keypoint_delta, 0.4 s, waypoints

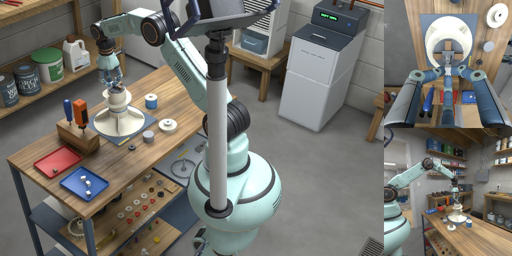R -309 1033 1572, 2 100 6, 37 4 -93, 8, tips 0 -13 146, 12 7 145, -8 5 144. Base. Camera 2045, 2 63 78, 100 -3 0

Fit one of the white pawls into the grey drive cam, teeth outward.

R499518498506500498499500513t500506497i494493496m503498498 B500500500
